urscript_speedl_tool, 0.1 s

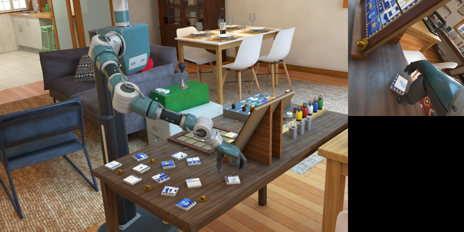R 174 773 1449, 0 100 1, 100 0 4, 70, tips 15 4 125, 24 89 126, 6 89 126, -10 40 66, -22 39 59. Base. Camera 1605, -2 34 94, 100 7 0

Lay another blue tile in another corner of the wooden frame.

speedl(in_tool([-0.005, 0.005, 0.007, 0.01, -0.03, 0.02]), a=5)
rq_move(69)
set_thumb([0.000, 0.000, 0.000])
set_index([0.000, 0.000, 0.000])
set_middle([0.000, 0.000, 0.000])
set_ring([0.000, 0.000, 0.000])
set_little([0.000, 0.000, 0.000])
set_base([0.000, 0.000, 0.00])
